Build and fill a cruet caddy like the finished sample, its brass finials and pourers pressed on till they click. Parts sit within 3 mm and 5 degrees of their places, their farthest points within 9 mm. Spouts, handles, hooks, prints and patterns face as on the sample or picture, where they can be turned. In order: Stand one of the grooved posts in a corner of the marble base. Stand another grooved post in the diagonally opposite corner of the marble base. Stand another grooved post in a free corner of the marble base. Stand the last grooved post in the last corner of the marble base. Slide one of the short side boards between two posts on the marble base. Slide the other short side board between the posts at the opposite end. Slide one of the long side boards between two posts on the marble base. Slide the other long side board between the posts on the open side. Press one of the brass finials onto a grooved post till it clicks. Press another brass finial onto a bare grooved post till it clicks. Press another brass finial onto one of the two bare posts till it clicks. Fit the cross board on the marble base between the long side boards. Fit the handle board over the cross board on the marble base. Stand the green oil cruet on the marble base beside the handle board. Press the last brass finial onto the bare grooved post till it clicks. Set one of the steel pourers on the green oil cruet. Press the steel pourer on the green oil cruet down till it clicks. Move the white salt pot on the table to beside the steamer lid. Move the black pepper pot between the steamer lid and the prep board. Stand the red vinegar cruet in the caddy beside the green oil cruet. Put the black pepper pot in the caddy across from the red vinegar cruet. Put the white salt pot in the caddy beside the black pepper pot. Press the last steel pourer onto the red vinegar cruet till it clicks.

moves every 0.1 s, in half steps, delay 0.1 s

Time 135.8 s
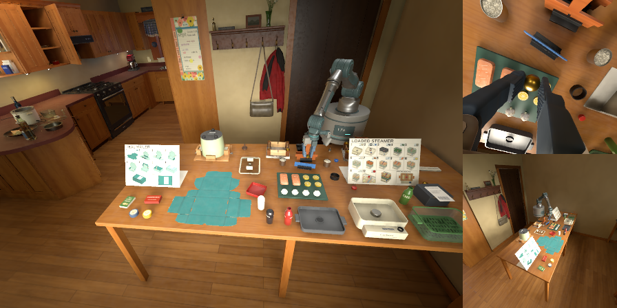C533 R620700536500600500600500494027e668567583

R473496624500506502500
R480496628502506500500
R486496628502506500500
R487498628502506500500
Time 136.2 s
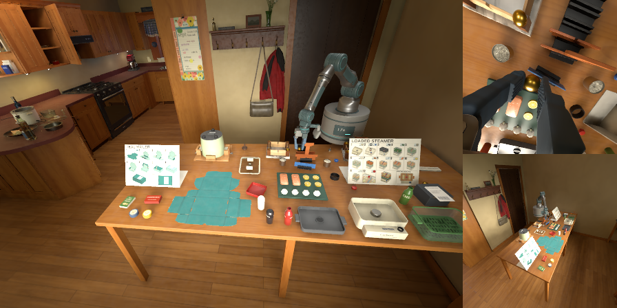C533 R614699562500600499599500489027e663560596

R488498628502506500500
R488498628502506500500
R489498629502506500500
R488496629502506502500
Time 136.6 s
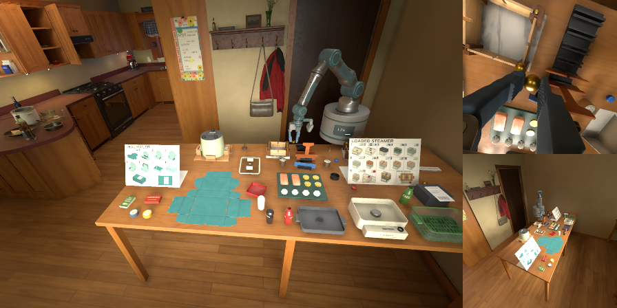C533 R610699593500600499599500485027e658555614

R489500625502506502500
R490512609502506500500
R491526587502504500500
R494546552
